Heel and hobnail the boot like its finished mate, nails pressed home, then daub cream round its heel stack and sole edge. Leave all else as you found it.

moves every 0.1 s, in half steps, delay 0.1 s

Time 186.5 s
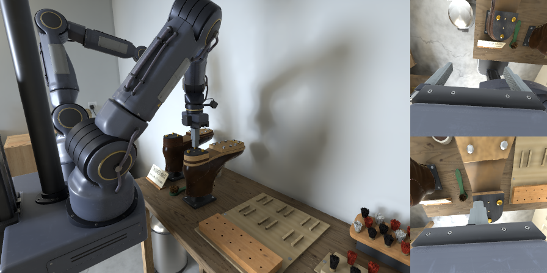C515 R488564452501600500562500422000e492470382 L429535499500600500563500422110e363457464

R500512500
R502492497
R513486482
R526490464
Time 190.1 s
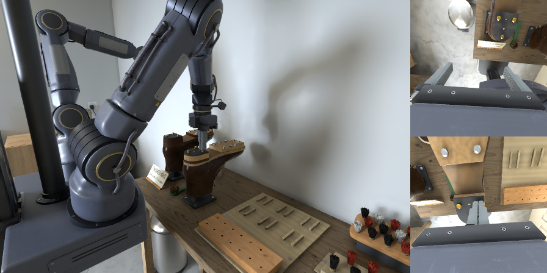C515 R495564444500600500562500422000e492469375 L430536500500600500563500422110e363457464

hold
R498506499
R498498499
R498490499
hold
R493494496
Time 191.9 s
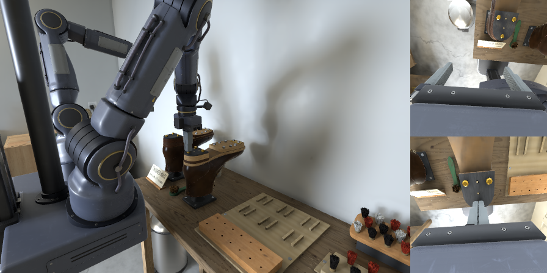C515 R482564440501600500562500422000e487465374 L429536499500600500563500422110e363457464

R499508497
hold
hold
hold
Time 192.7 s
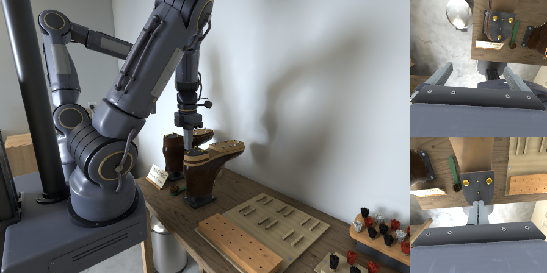C515 R482561441499600501562501422000e487465372 L433538497500600499563499422103e364457465

R515426490525500520500 L557550452498498496460
R519414488533500527500 L565558446496500495460
R522408487536500529500 L567560442496500495469
R522408487536500529500 L567560442498498496500
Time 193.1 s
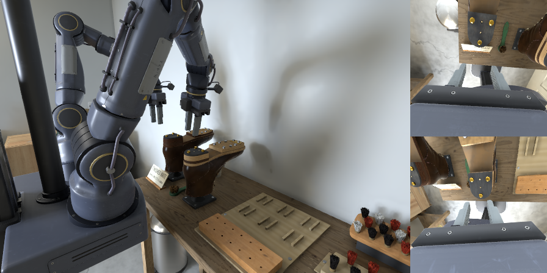C515 R486544439483596522560527425036e482462356 L446550487502600497563496423046e374457470

R522406487536500529500 L566560444498498496500
R521410489535498528500 L564560448496500495500
R517420491529498525500 L560566450496500495500
R514432492524500522500 L556574454496498495500
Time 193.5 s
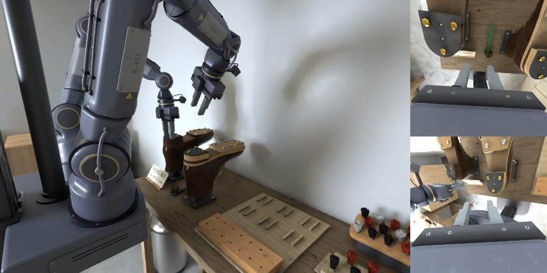C515 R491524436464582546551558436036e473459344 L461564475505600494564493423036e391460475

R511448493519500516500 L547584461
R506468494513500510500 L535588469498500496500
R499484497506500506500 L523594481
R498494499 L514600488
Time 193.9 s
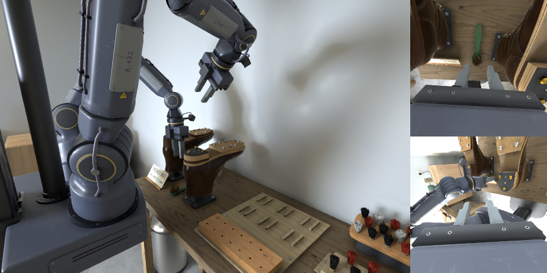C515 R493514435456571555544570445036e470459342 L470583467507599492564490424036e411466477

L506590494
L499578497
L497556501
L497536501
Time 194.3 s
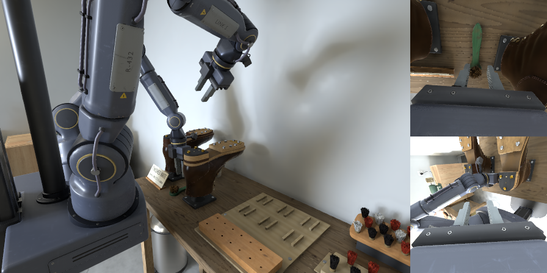C515 R493514435456571555544571445036e470459342 L472603465507599492564489424036e428478478

L497518501
hold
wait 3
R496500500 L497498498
hold
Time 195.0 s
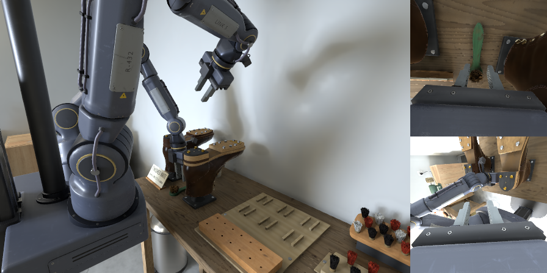C515 R493514435456571555544571445036e470459342 L472606466507599492564489424036e430479478

R496500500
hold
hold
L497512501
L497528501
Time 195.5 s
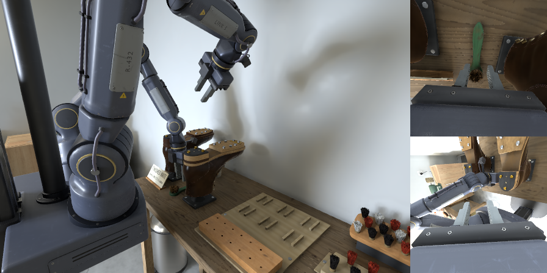C515 R493514435456571555544571445036e470459342 L472605465507599492564489424036e429479478

L497542501
L497546501
L497542501
L498530499500500500464
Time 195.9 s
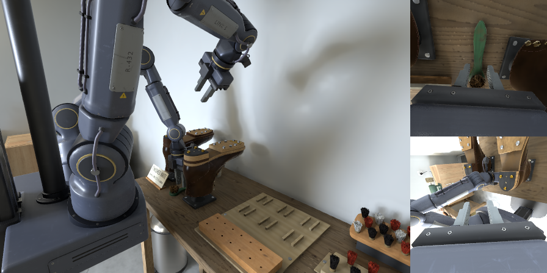C515 R493514435456571555544571445036e470459342 L471614466507599492564490424036e435485478

L498516499
hold
hold
L497496501
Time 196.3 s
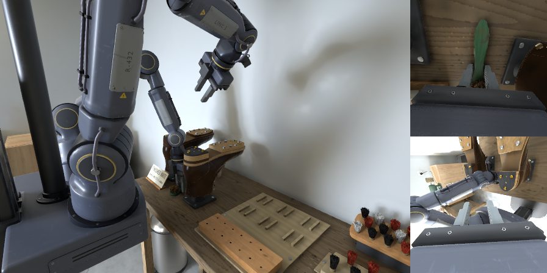C515 R493514435456571555544571445036e470459342 L472618465507599492564490424024e438488478

L497484501
L498468499
L498444499
L498424499
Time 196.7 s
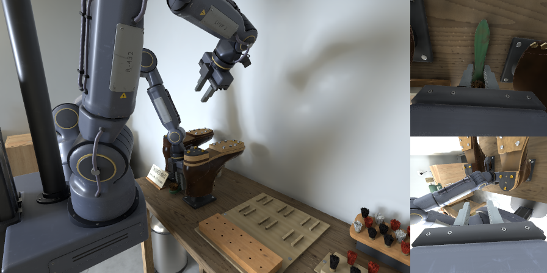C515 R493514435456571555544571445036e470459342 L471613466507599492564490424024e433483478

L499406497
L498396496
L500390496e425448497
L501392494501504498500e430456496
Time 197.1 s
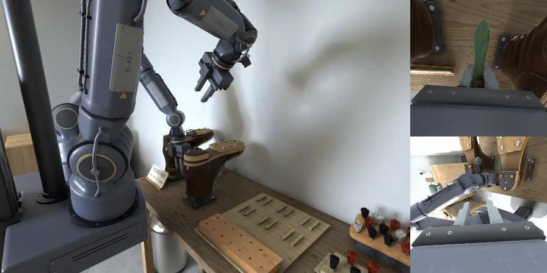C515 R493514435456571555544571445036e470459342 L472595465507599492564490424024e423473477

L503414495507520492500
L506430494514540485500
L509444493515552479500
L510444492515558474500
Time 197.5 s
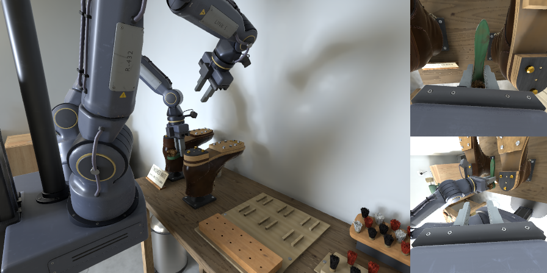C515 R493514435456571555544571445036e470459342 L473576464512599496551491414024e408464475

L510444492512558472500
L510444487508558472500
L509446485505558473500
L510444483504558470500
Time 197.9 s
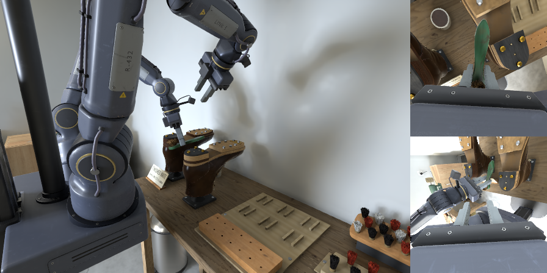C515 R493514435456571555544571445036e470459342 L475563462531595496507493401024e395461475

L510442483500558469500
L510444480494558471500
L508444479491558472500
L506444478489558472500
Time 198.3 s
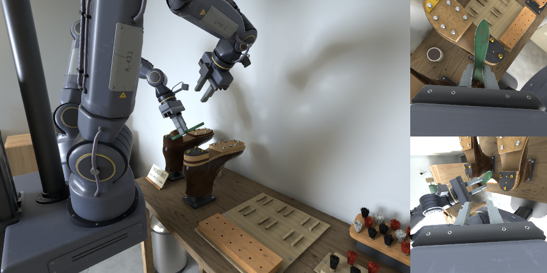C515 R493514435456571555544571445036e471459342 L478549457547585475458497410024e381463483

L503448479487554476500
L502454480487548478500
L501466487490534485500
L499476490492522490500
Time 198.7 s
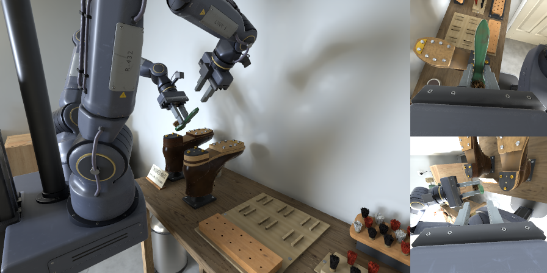C515 R493514435456571555544571445036e471459342 L479539453546573450427499432024e379469492

L497488493496512495500
hold
hold
hold
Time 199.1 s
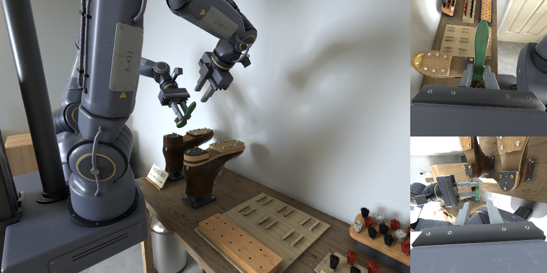C515 R493514435456571555544571445036e470459342 L479537453544570445422500438024e379470494

hold
L499500497
hold
L498500499
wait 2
R491508507
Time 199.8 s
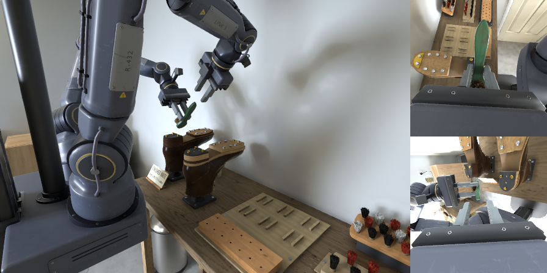C515 R493514435456571555544571445036e470459342 L479537453544570445422500437024e379470494

R485518514
R478530524
R473540530
R471544534
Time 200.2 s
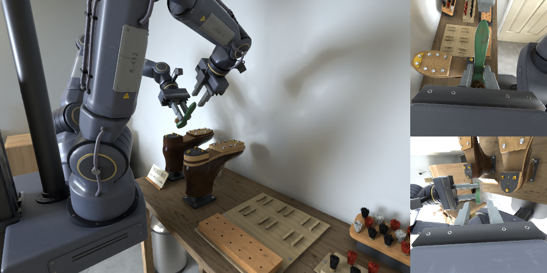C515 R490520439456571555544571445036e473459343 L479537453544571445422500437024e379470494

R471542534
R471542534
R470542531
R477532523
